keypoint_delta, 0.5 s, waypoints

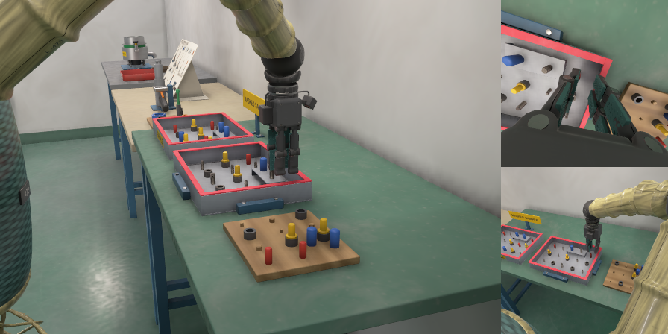R 63 348 1076, 0 100 1, 30 1 -95, 26. Camera 428, -1 31 95, 100 2 0

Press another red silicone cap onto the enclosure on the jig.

R479489297499500499499500499
